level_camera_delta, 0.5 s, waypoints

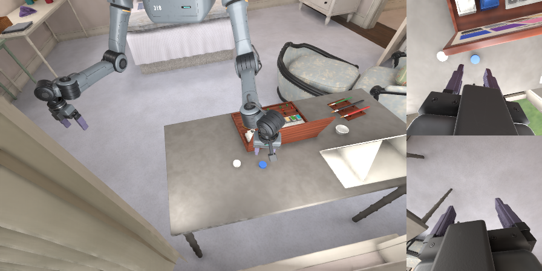R -682 622 649, 0 100 0, -97 0 23, 94. L 195 666 469, 8 98 16, 98 -5 -19, 48. Base. Camera 789, -7 75 65, 100 9 0

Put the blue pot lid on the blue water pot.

R500500500 L514571505504457506500 B500500500
